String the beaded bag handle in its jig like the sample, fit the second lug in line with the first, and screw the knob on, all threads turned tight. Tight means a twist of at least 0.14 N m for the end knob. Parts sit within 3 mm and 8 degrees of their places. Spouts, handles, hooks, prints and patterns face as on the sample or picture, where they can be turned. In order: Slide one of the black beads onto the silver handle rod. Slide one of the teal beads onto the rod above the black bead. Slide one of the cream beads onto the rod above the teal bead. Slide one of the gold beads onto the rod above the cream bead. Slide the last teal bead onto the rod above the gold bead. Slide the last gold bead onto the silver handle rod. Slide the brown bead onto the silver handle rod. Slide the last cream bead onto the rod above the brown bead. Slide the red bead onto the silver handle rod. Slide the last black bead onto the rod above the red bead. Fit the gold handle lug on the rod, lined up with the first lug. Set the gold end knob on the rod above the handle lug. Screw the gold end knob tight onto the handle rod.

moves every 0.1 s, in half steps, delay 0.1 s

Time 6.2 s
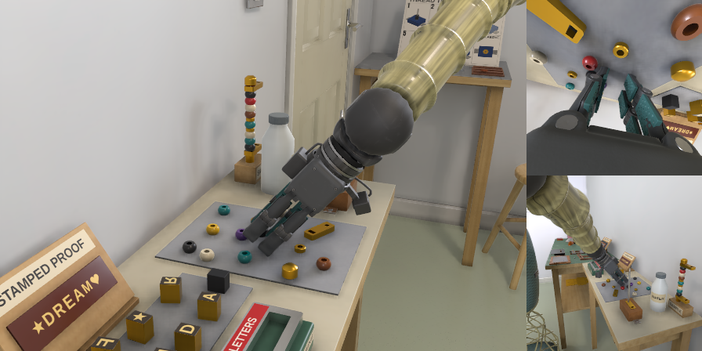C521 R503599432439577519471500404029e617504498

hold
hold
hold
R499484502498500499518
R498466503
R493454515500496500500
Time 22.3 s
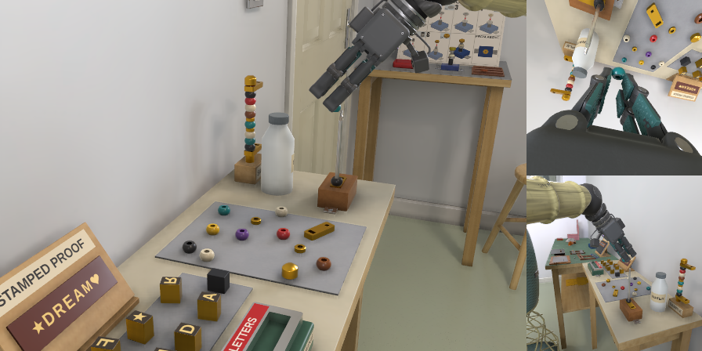C521 R529553468437577512471491405020e673530507

R528500549
R512502530
R504502511
R500500500500500500500
R498500499
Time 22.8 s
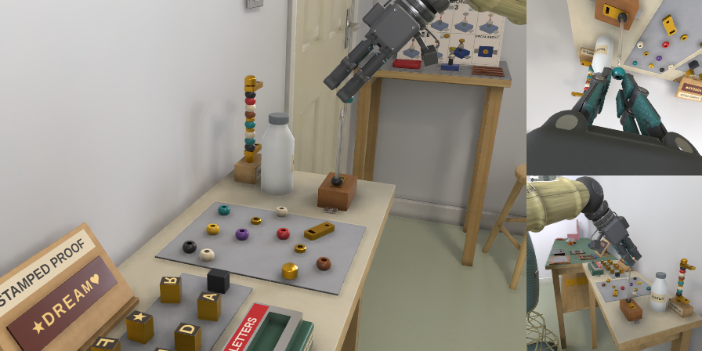C521 R534553478437577512471490405020e681541508

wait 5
R498498499
hold
hold
hold
R496508499
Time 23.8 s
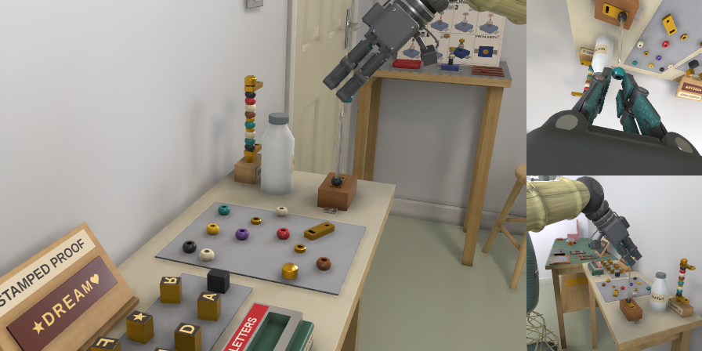C521 R534553478437577511471490405020e681541508

R493514500
R492516501
R492516501
R496516499
R500518500
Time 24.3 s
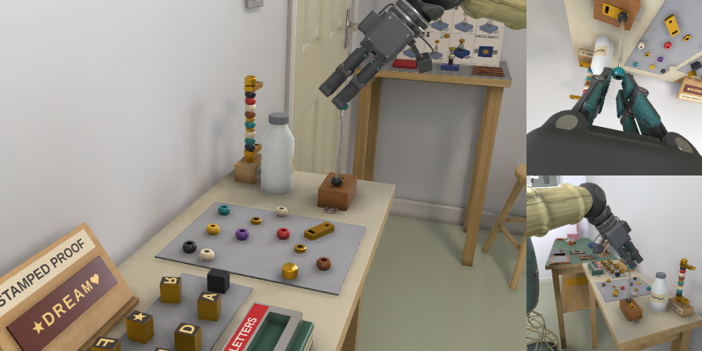C521 R532557478437577511471490405020e681541508

R503522500
R503528500501500498500
R499542494511500496500
R496556492518500493500
R496570492514500495500
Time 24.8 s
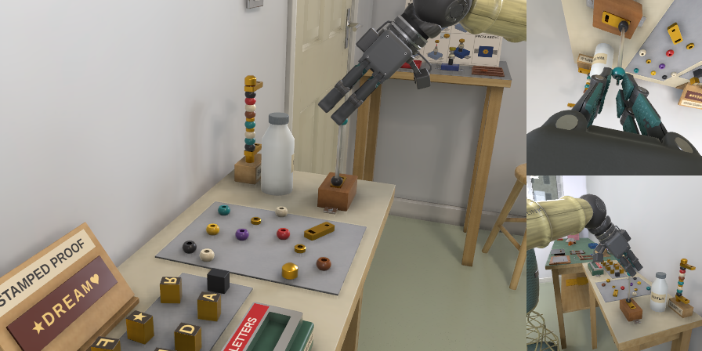C521 R533564478438577514471494405020e681543508

R499576494
R501574498
R501562498e500528503
R500544497
R501526498
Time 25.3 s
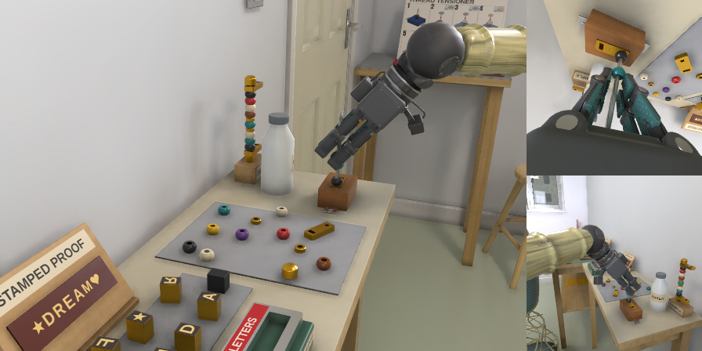C521 R532584477440578519471500404020e680547509

R501510498
hold
hold
R498500499500500500510
R498500499500500500509
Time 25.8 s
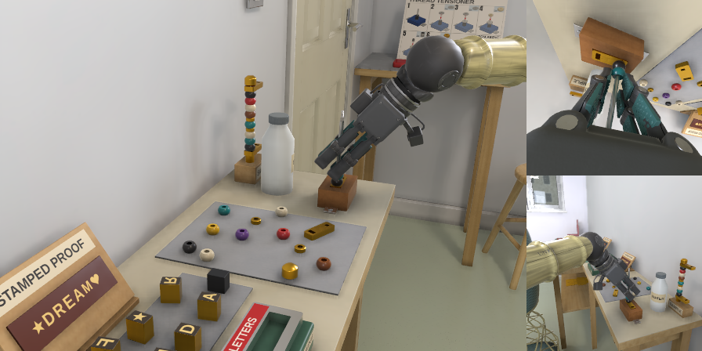C521 R532587477440578519471500404020e680548509

hold
hold
R504498498
R518496493
R537492485
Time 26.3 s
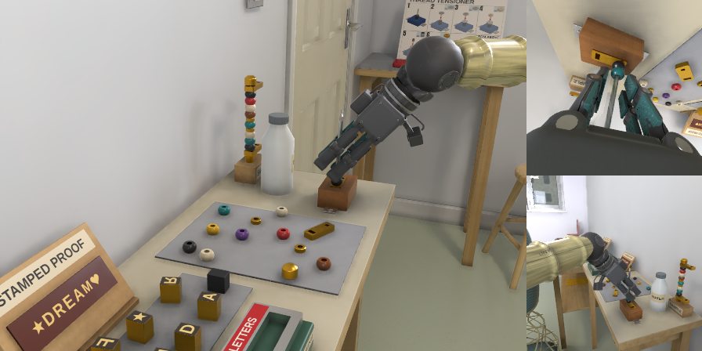C521 R532588477440578519471500404029e680549509

R555486471
R560484458
R537486452
R503488450
R463492446500500497500
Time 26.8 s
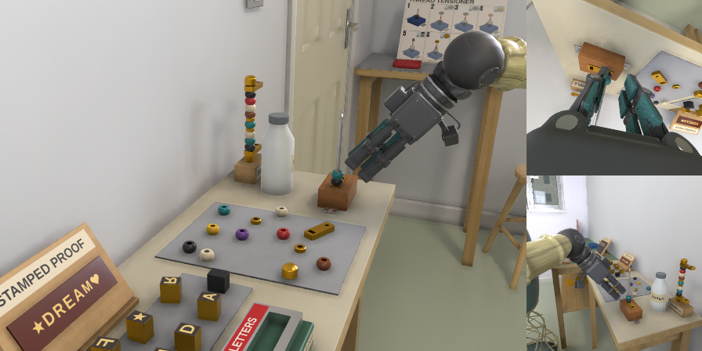C521 R545584469439577519471500404029e689557507

R434494444
R417498447
R415500450e380398501
R415500450
R412500450
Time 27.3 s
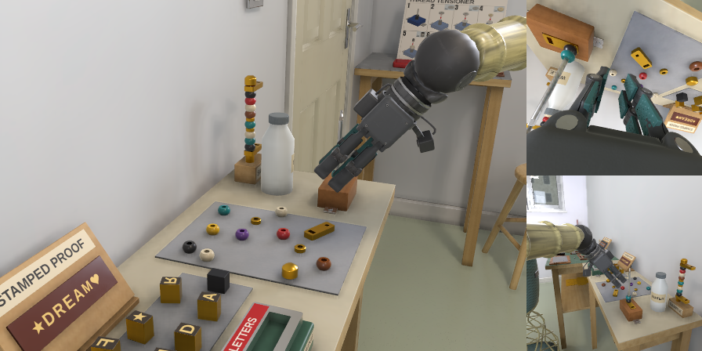C521 R528583454440578519470501405029e664530509

R412500447
R413500446
R413498449e384452474
R413500449e386464471
R413504449e390466466
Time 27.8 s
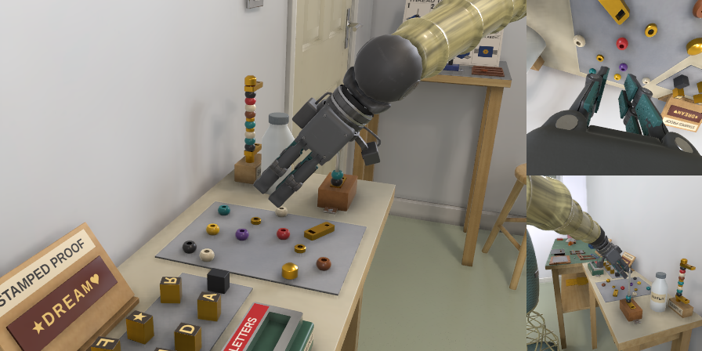C521 R504583440440578519470501405029e630510503

R415506450e394474464
R418514452500500500500e397486466
R428524460
R451528472
R477526487
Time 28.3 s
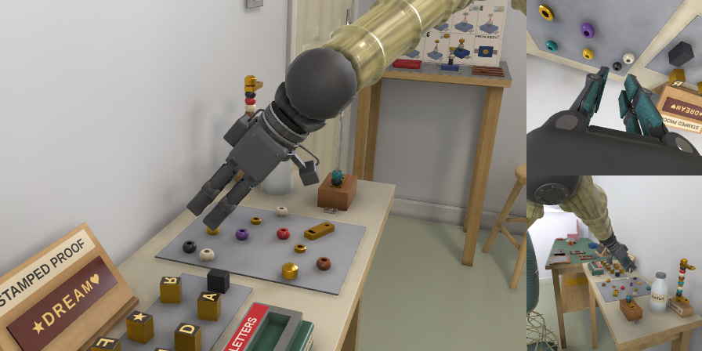C521 R482587426441578519470501405029e601504493

R494516498
hold
R498500499
hold
R500500500
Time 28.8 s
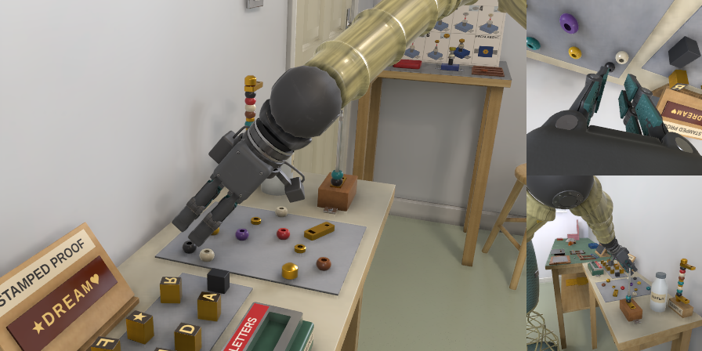C521 R479591424440578519470500404029e596505492

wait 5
R502500501
hold
hold
hold
R501510498
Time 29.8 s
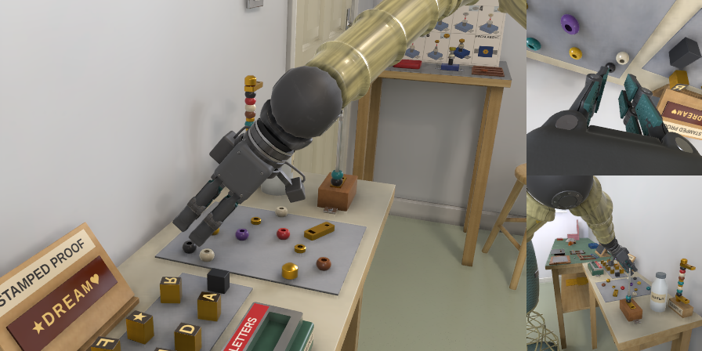C521 R479591425440578519470500404029e596505492

R501522498
R501530498
R501532498
R501524498e492520507
R501514498e497516508
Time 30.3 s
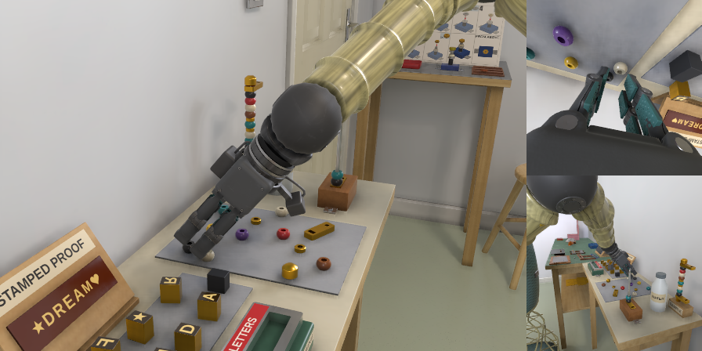C521 R479597425440578519470500404029e594507493

Re499508504
R500502500500500500483
hold
hold
hold
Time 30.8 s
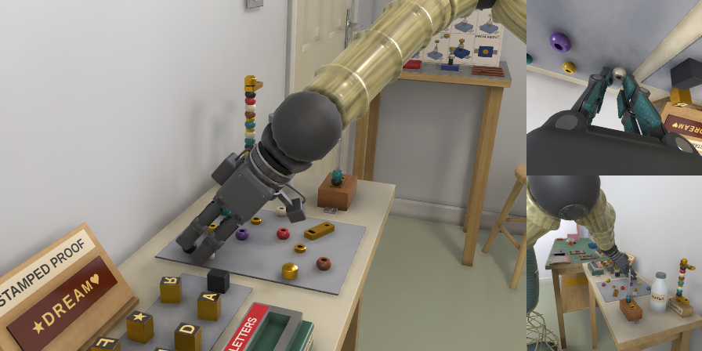C521 R479599425440578519470501404020e594510494

R500498497
R503480502
R510456507
R527436524497500500500
R545426540
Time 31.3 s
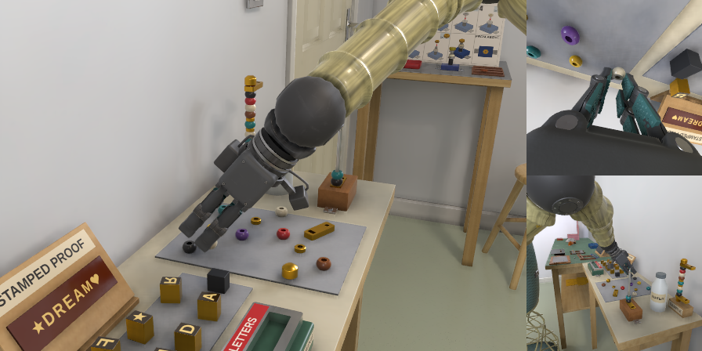C521 R481593426440578519470500404020e597507494

R558428552496500502500
R562434558e616510533
R565438560497500500500
R563440559497500500500
R565438557497500500500
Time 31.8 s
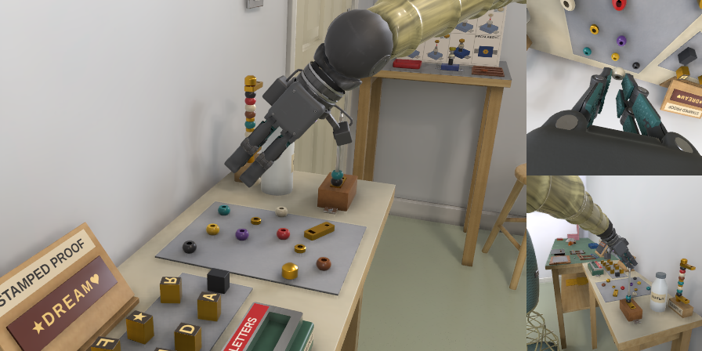C521 R497574442439578516471496404020e626507501

R565438560496500502500e609540519
R565442563e607552519
R567448564497500500500e600556514
R570454564497500500500e598562510
R573460566497502500500e597570509
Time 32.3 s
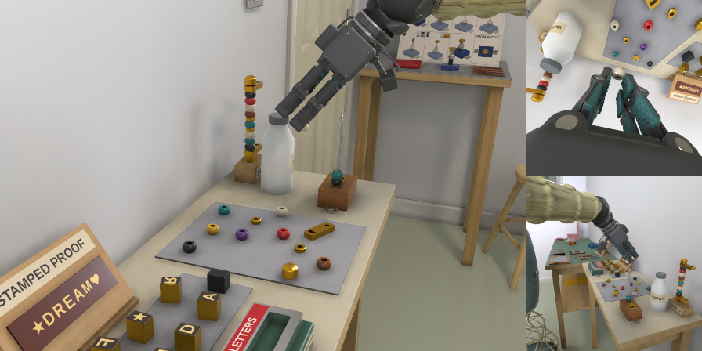C521 R516558459438577512471492405020e657519507

R572472570497502500500
R566482571
R550492559
R532502540500500500500
R513504520
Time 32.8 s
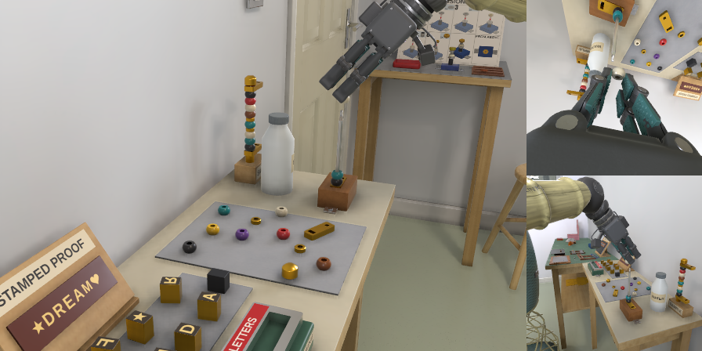C521 R533553476437577511471490405020e679539508

hold
hold
hold
hold
R497506500
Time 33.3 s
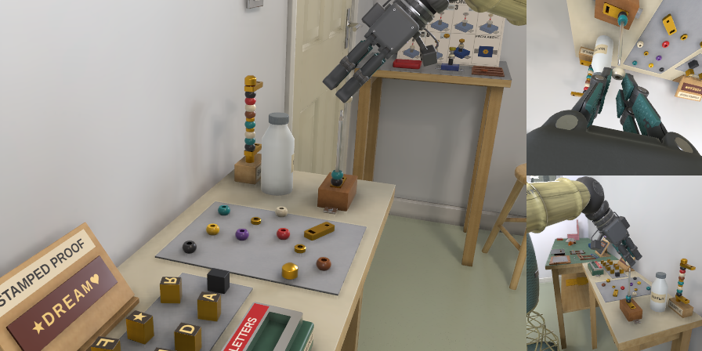C521 R534553478437577511471490405020e681542508

R496514499
R493518500
R492516501
R494516501
R500518500
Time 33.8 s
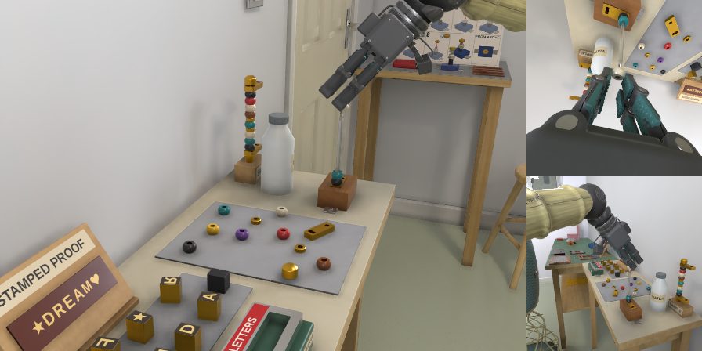C521 R533557478437577511471490405020e681542508

R503522500
R503528500501500498500
R499538494509500495500
R496550492518500493500
R496560492514500495500
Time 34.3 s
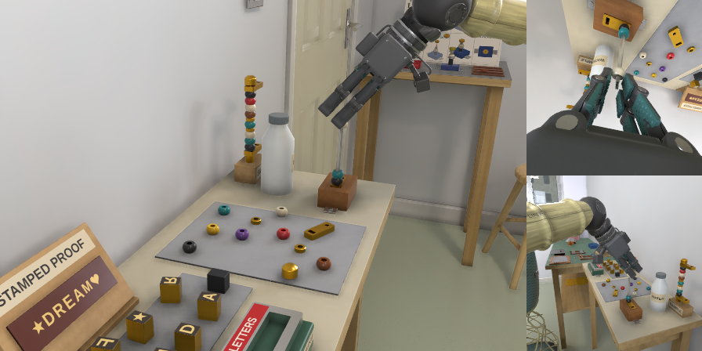C521 R533566478439578515471495404020e681544508

R499566494
R501564498
R500554500
R500538497
R500524497
